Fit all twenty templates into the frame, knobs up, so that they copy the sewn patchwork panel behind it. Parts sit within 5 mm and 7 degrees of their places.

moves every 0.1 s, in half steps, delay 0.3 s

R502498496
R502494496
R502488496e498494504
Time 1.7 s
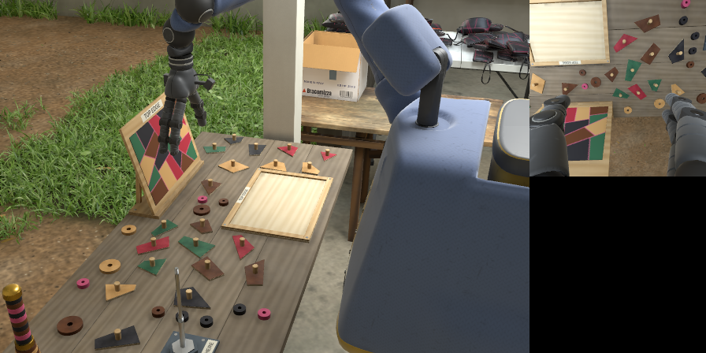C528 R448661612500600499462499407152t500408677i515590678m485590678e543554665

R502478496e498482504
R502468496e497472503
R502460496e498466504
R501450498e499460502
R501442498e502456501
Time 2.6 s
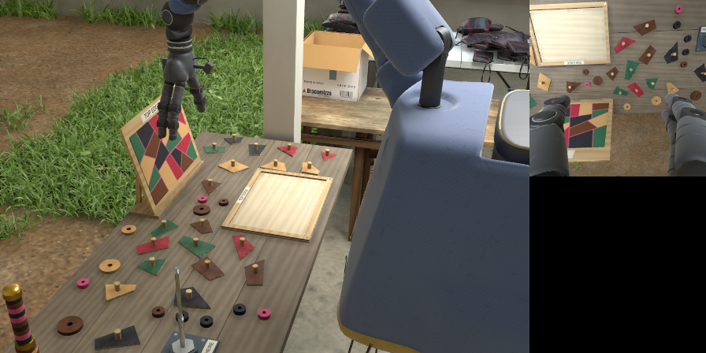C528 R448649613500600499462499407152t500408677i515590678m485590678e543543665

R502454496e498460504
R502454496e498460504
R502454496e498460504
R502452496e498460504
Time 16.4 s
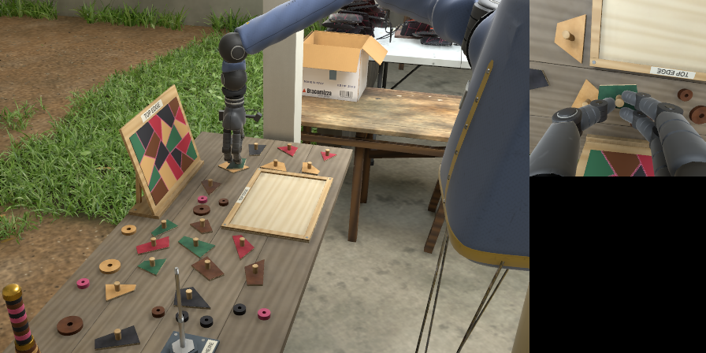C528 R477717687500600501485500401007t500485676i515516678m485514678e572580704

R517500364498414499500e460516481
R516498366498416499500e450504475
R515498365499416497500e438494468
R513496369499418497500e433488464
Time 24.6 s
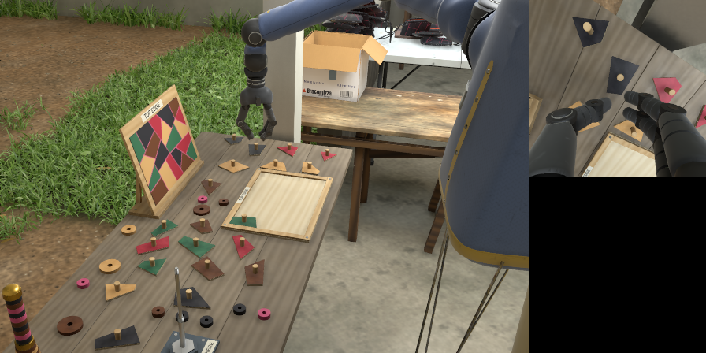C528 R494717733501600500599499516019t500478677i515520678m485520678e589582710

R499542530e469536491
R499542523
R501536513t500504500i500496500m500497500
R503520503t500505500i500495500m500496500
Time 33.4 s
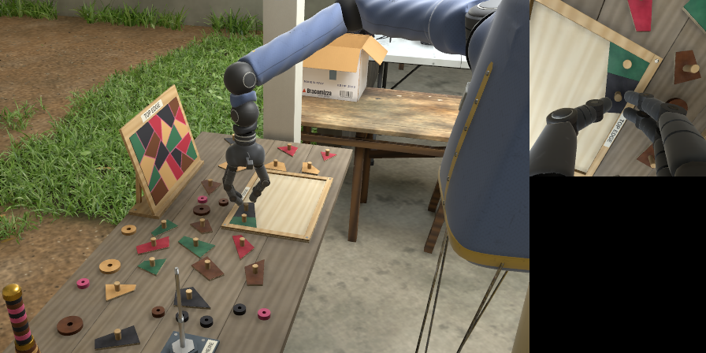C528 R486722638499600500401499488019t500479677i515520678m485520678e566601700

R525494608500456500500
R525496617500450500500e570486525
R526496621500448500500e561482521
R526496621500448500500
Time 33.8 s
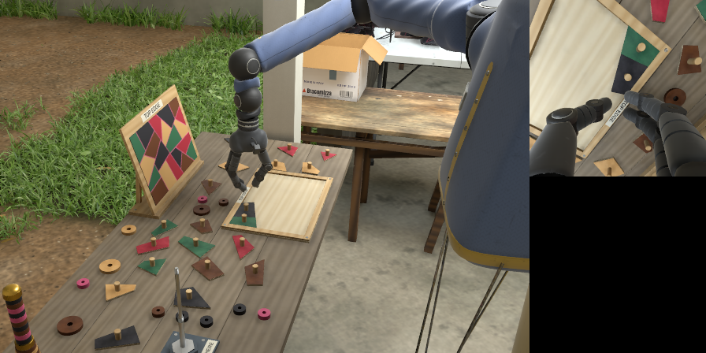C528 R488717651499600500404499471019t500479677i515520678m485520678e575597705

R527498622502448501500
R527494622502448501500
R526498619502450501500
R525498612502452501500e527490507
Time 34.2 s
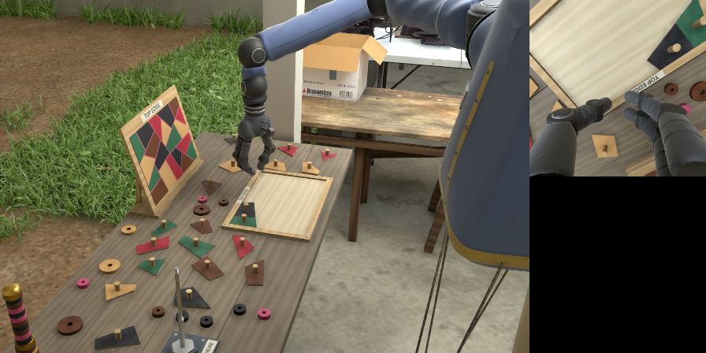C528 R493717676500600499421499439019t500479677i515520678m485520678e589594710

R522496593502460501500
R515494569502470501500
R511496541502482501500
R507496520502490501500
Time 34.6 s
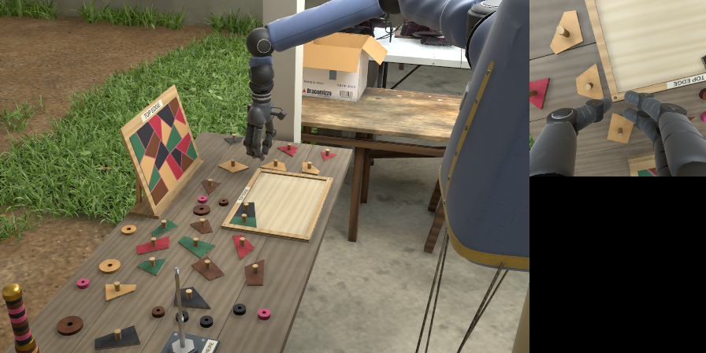C528 R499717702500600498448499415019t500479677i515520678m485520678e599592712

hold
hold
hold
hold
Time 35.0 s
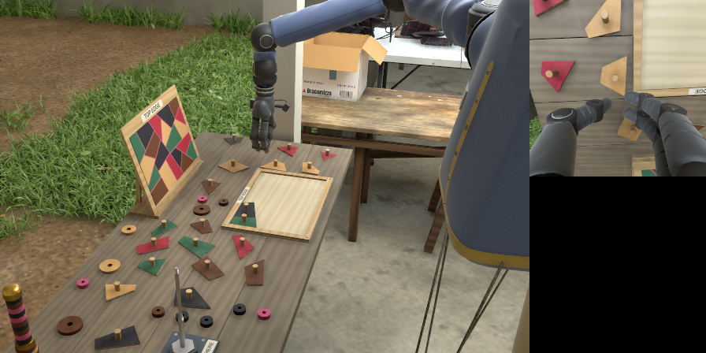C528 R501716712500600498462498407019t500479677i515520678m485520678e602591713

hold
hold
R501498498
hold
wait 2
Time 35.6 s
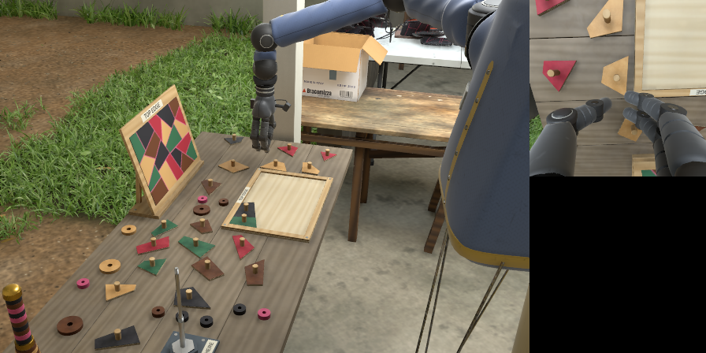C528 R501716712500600499462499407019t500479677i515520678m485520678e602591713

R511504494
R524516490
R532530490
R535538489
R527538492
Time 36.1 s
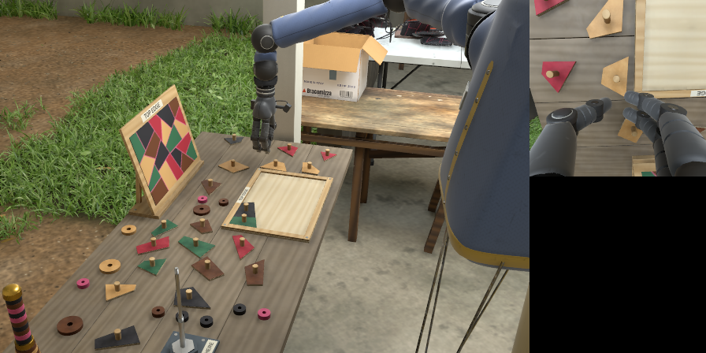C528 R502718712500600499462499407019t500479677i515520678m485520678e602591713

R518532494t500504500i500496500m500496500
R509520495t500505500i500495500
R504510495t500505500i500495500m500496500
Rt500501500i500499500m500500501
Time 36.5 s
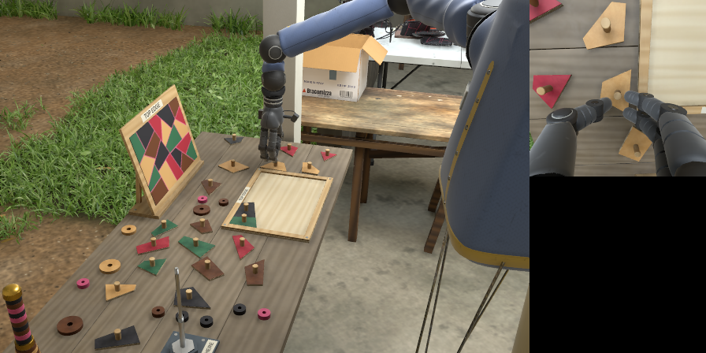C528 R508726711500600499462499407019t500479677i515520678m485520678e605593713

Rt500502499i500498499m500499500
hold
Rm500498499
hold
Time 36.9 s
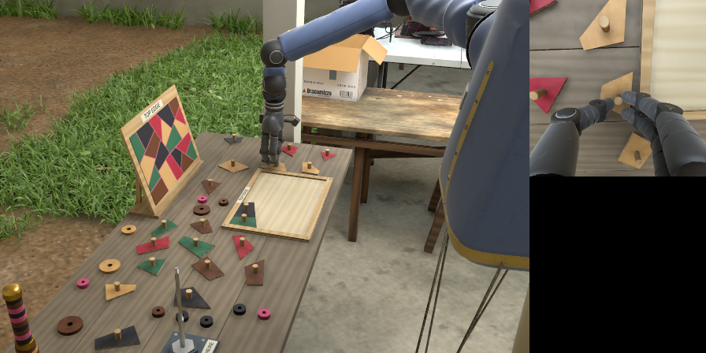C528 R508728710500600499462499407011t500483677i515516678m485517678e605594713

hold
R501488498
R501476498
R502462496
R501454492500498500500
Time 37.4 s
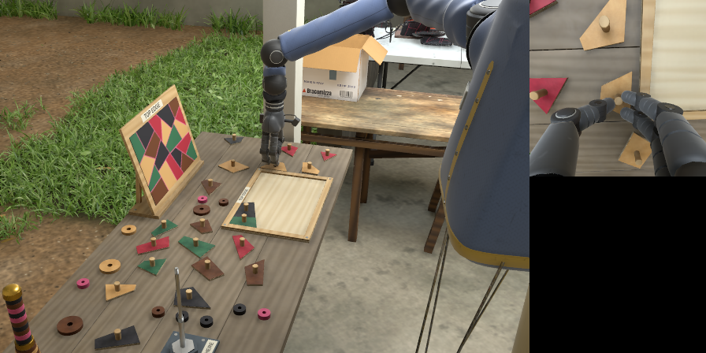C528 R508728710500600499462499407009t500484676i515515678m485515678e606594713

R501452477501488498500
R501458457501474498500e494486500
R496472427500454500500e486492498
R495486403500440500500e477498497
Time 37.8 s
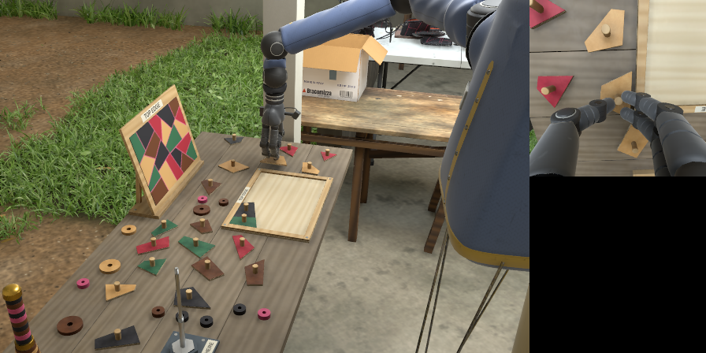C528 R508721710499600499464499407009t500484676i515515678m485515677e608593714

R494496383501428498500e467502495
R494496374500420500500e457504493
R493496370498418499500e452504491
R495498370498418499500e440500488
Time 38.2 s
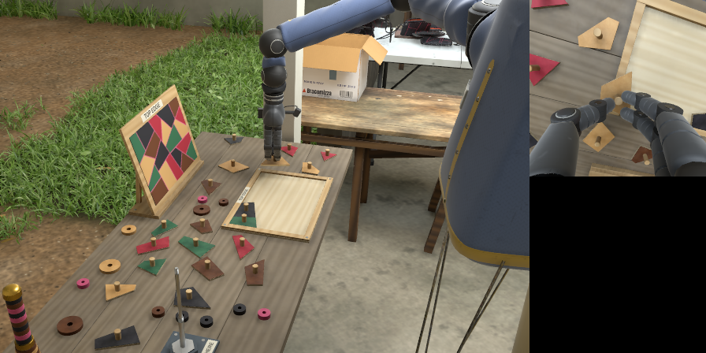C528 R507717693500600500498500400009t500484676i515515678m485515677e606591713

R493498370498418499500
R493496370500418500500
R493494370500420500500
R495498370498420499500
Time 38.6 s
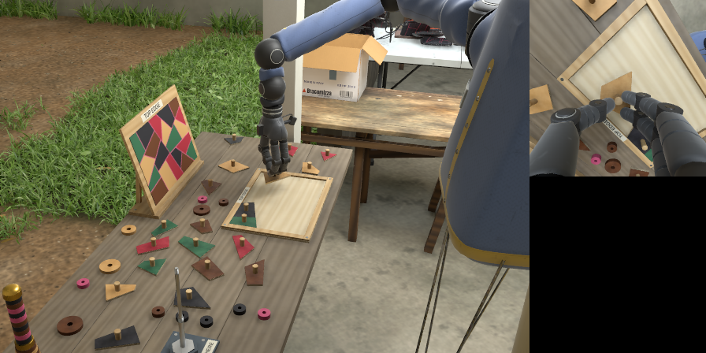C528 R506717667500600500555500416009t500484676i515515678m485515677e596591712

R494498372498420499500e412500468
R495498377500422500500e412500466
R493500391500432500500e419508464
R496508410498444499500e435510469
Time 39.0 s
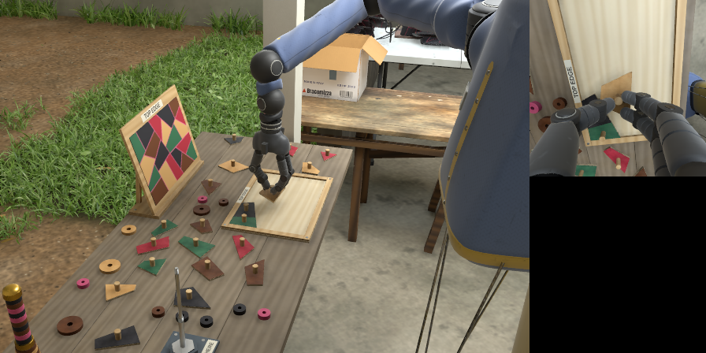C528 R504717640501600500592500461009t500484676i515515678m485515677e580592707

R498518441498462499500e457512478
R500526468498480499500
R504528486500492500500
R502520494
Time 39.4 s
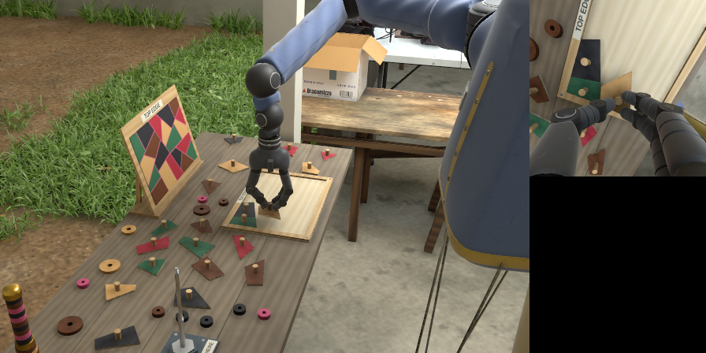C528 R503718619501600500600499507009t500484676i515515678m485515677e562593699

R501510498
hold
hold
hold
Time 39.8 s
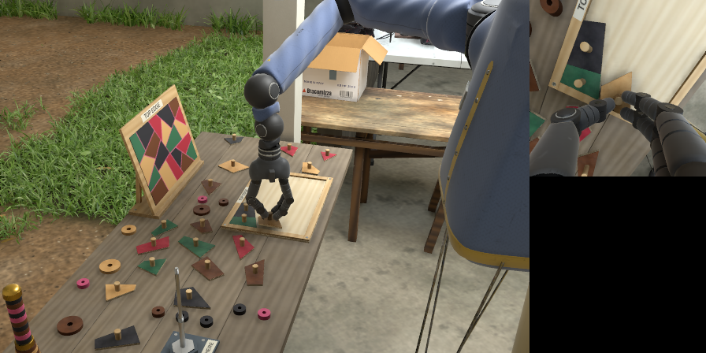C528 R503724616501600501599499513009t500484676i515515678m485515677e557595697

R501502498
R498506499
R498510499
R501510498
R502508496
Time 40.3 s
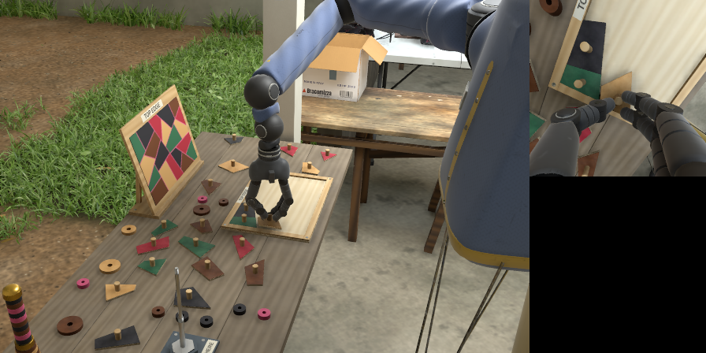C528 R503724616501600500599499513009t500484676i515515678m485515677e557596697

R498504495
R496500494
hold
R498498495t500501500
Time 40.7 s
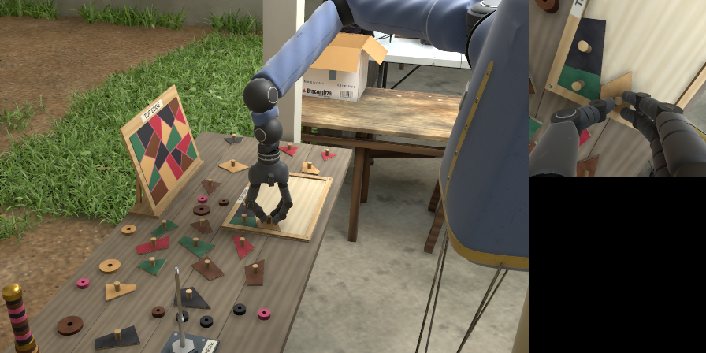C528 R502727616501600500599499513009t500484676i515515678m485515677e557597696

R500500496
Rt500499500i500499499m500501500
R500500496t500496501i500501500m500503501
Rt500494501i500503500m500505501
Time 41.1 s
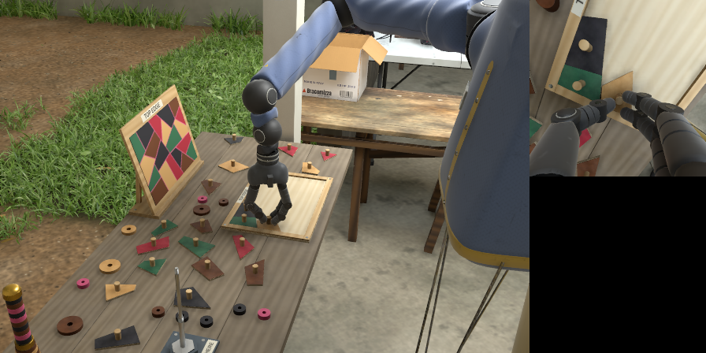C528 R502727616501600501599499513008t500485676i515517678m485515677e556598696

R501498498
Rt500497500
hold
Rt500499500
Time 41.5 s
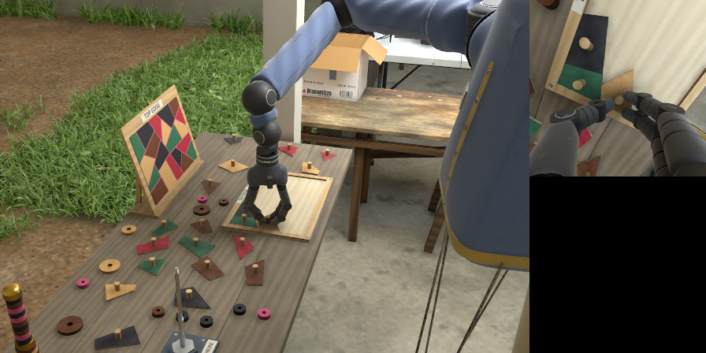C528 R501728616501600500599499513013t500482677i515518678m485518678e556598696

hold
R501498498
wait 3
R503486497
R503474497
R502462496500498500500
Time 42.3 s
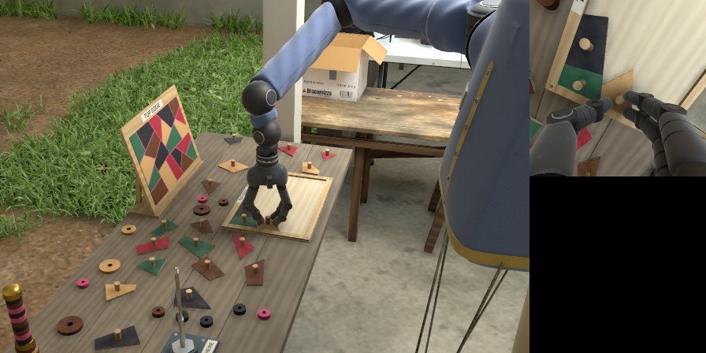C528 R501728616501600500599499513019t500479677i515520678m485520678e556598696

R501454492500494500500
R502454475500480500500
R500462452500464500500e468478483
R500478422501440498500
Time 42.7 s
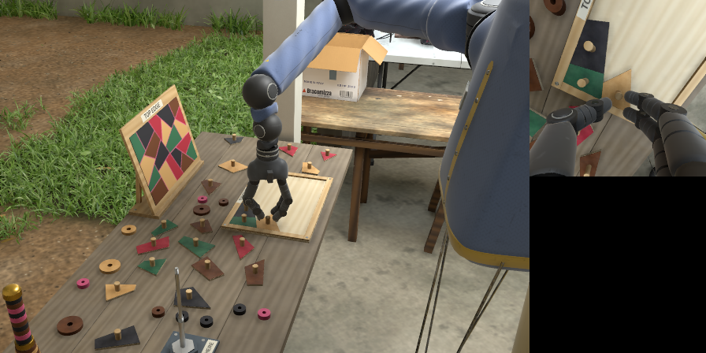C528 R502722616500600500599500514019t500479677i515520678m485520678e557596696

R502490397501418498500
R501498382501404498500
R502498375500398500500e405502426
R503498373500396500500e402498414
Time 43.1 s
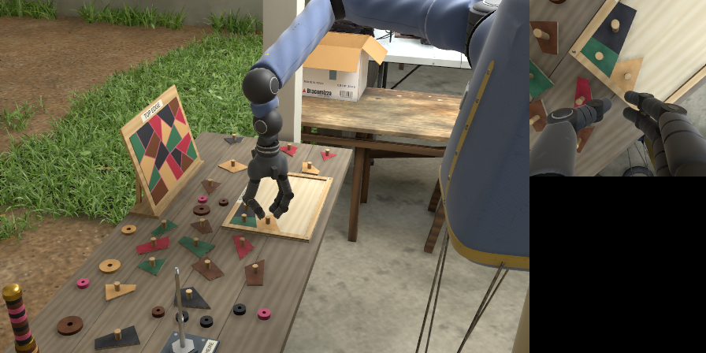C528 R501716604500600500589499546019t500479677i515520678m485520678e550592692

R502496380500400500500e409496412
R502496397500414500500e418468416
R501498420498434499500e434466429
R499496450498458499500
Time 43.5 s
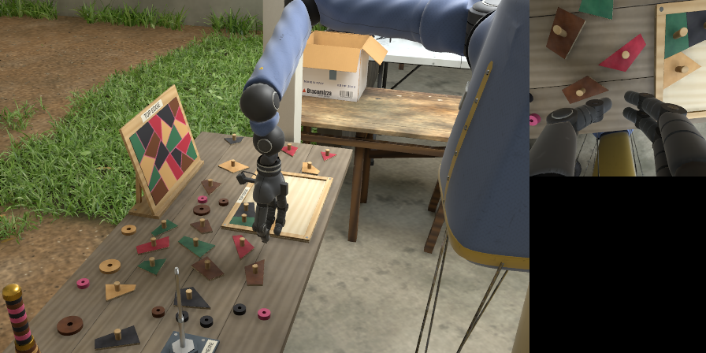C528 R502716578500600501535499594019t500479677i515520678m485520678e529592676

R503498473498480499500
R502496490500492500500
R502496496500498500500
R501498498
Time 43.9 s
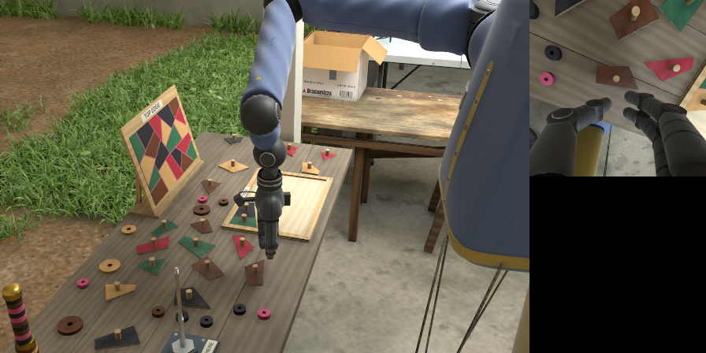C528 R502716564500600501493499600019t500479677i515520678m485520678e514587660

hold
hold
hold
R491506496
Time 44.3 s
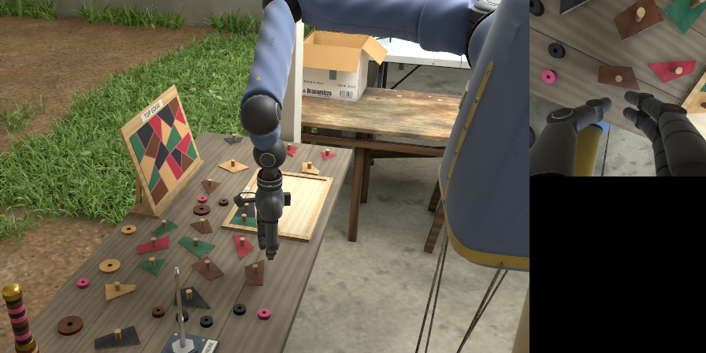C528 R502716563500600501491499600019t500479677i515520678m485520678e514587659

R481518494
R472532495500502500500
R470542494
R477542497
R486534496t500504500i500496500m500495500
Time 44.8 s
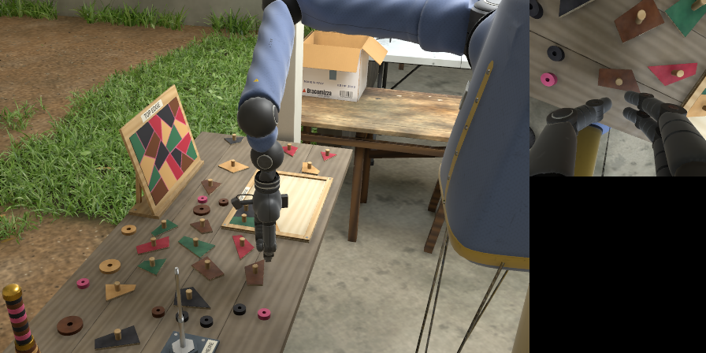C528 R499718563500600501492499600019t500479677i515520678m485520678e513588658

R494522498t500505500i500495500m500494500
R501510498t500505500i500495500m500494500
R503502497t500502499i500498499m500498499
Rt500502499i500498499m500498499
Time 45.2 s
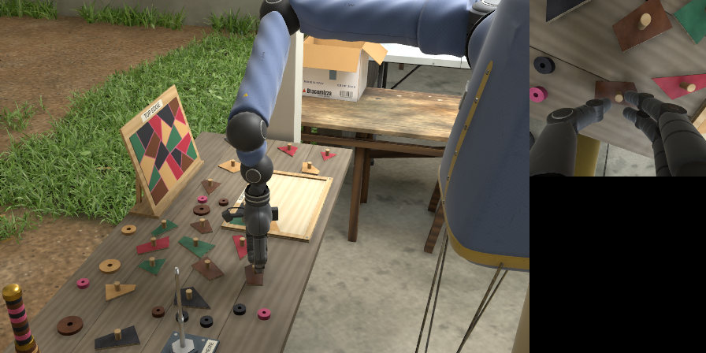C528 R494727562501600501493499600017t500479677i515519678m485519679e512594656

Rt500502499m500498499
R501498498
hold
hold
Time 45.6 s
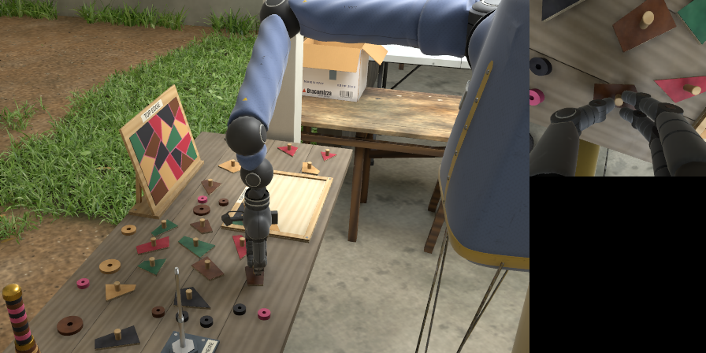C528 R494729562500600501493499600008t500484676i515515678m485514678e512596656

R503488499
R503476499
R501460498500502500500i500498500e503472508
R502452501500506500500e506468511
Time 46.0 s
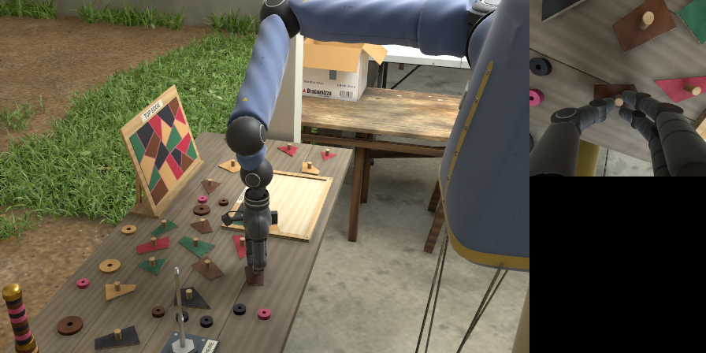C528 R494729562500600501493499600007t500484676i515515678m485513677e512596656

R501452513500520500500e516470524
R503458529500538500500
R503474549500560500500
R505488567500580500500
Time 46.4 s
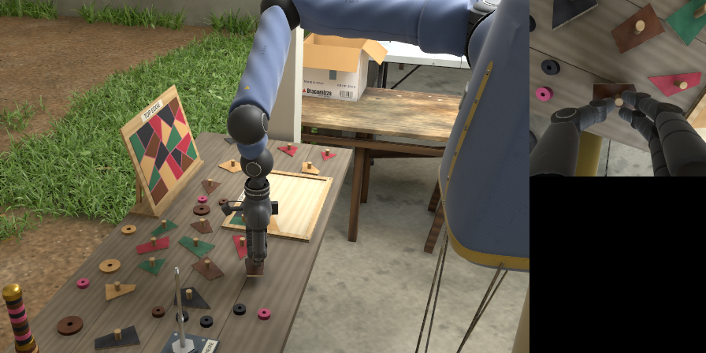C528 R494721563500600500496499600007t500484676i515515678m485513677e512591657

R504496580500594500500e561506566
R504498584502600501500e565506568
R504496584502602501500t500501500e568510565
R505498582502602501500e572510567
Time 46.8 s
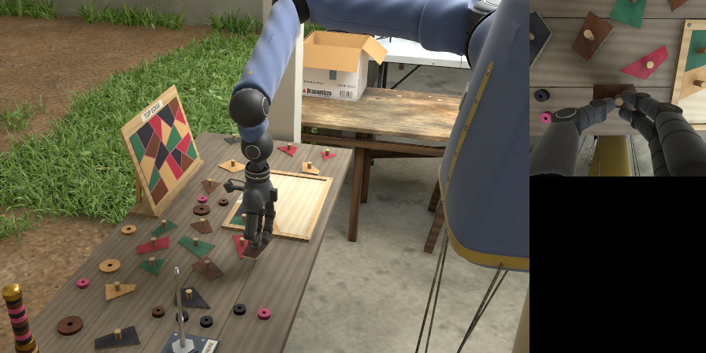C528 R495716575500600500542500591007t500484676i515515678m485513677e520588667

R504496584500604500500e574508561
R504498584500604500500e575504559
R505498587502604501500
R506498585502602501500
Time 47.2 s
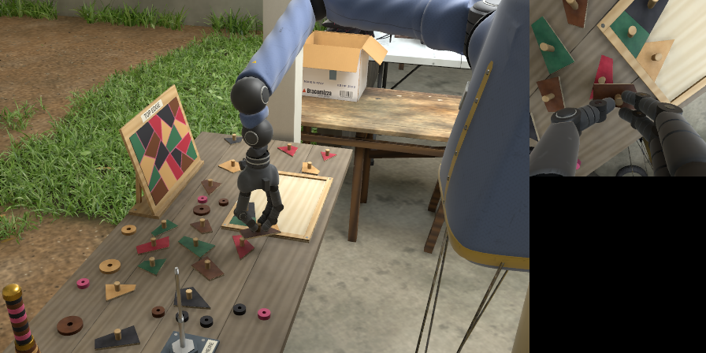C528 R495716593501600500592499538007t500484676i515515678m485513677e534590681

R504496584502602501500
R504498584502602501500e571504542
R504498584502602501500e567504536
R503496581500600500500e566500534
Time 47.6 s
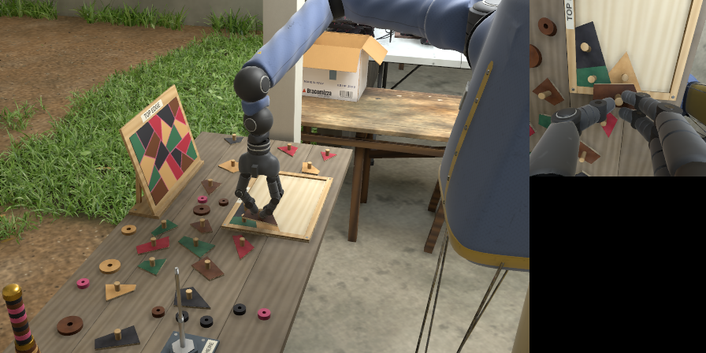C528 R496716612501600500594499465007t500484676i515515678m485513677e550591692

R504500573500590500500
R503504560502574501500
R504518538502550501500
R500528522502528501500
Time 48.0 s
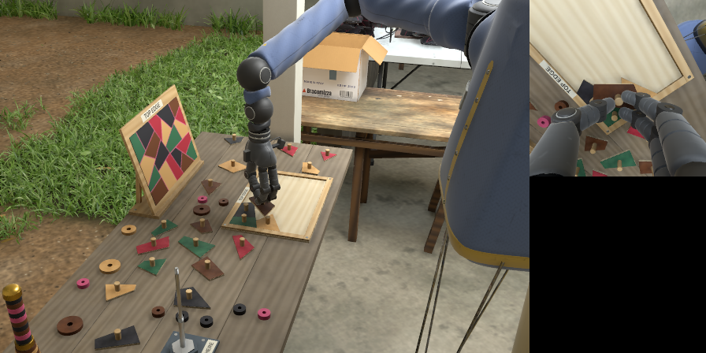C528 R496717630501600499546499411007t500484676i515515678m485513677e564591700

R501528507502512501500
R502520501
R503510499500500500500
hold
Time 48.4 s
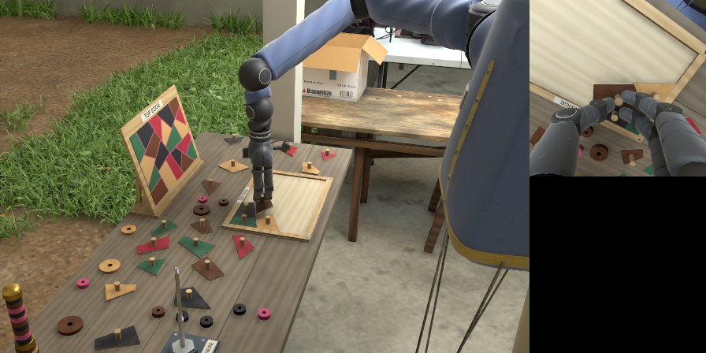C528 R496721638501600499515499401007t500484676i515515678m485513677e570594703

R502498496
hold
hold
hold
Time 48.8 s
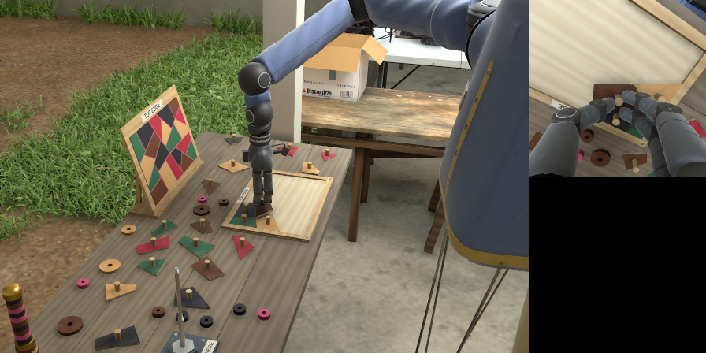C528 R497724638501600499514499401007t500484676i515515678m485513677e570595703

R503498499i500498499
R502502501
R502504501
R501504498
R502504496
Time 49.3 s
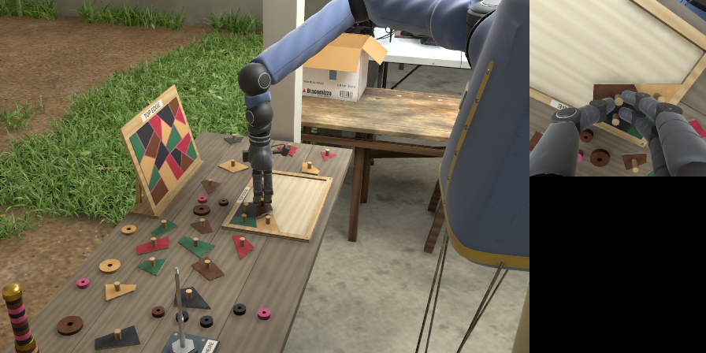C528 R497724638501600499515499401007t500484676i515515678m485513677e570596703

R502508496
R502506496
R500504494
R500500489
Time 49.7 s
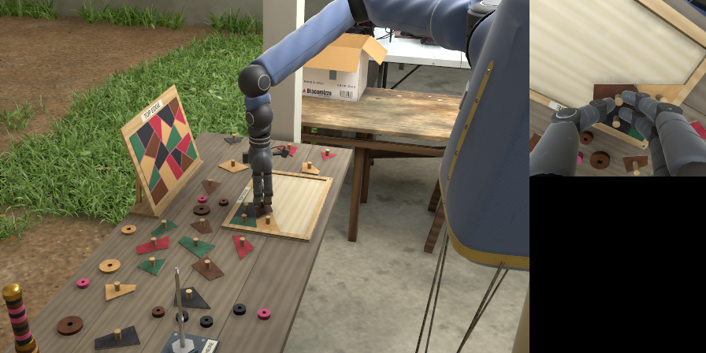C528 R497725638501600499515499401007t500484676i515515678m485513677e570596703

R500498489
R499498493
R500500496i500499500
Rt500501500
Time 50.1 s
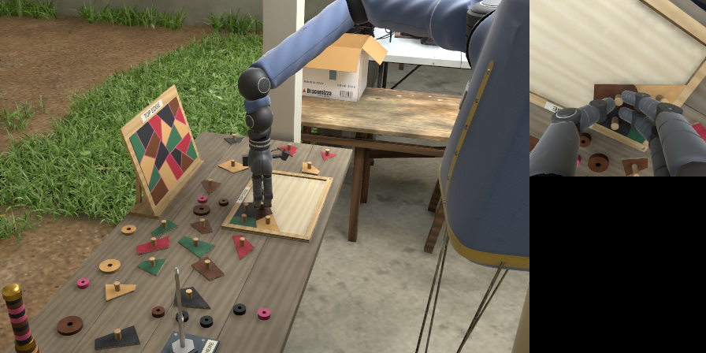C528 R496727637501600499515499401007t500484676i515515678m485513677e569597702

R503500499t500499500i500501500m500501500
Rt500498500i500502500m500503500
Rt500496500i500504500m500504500
Rt500496500i500504500m500504500
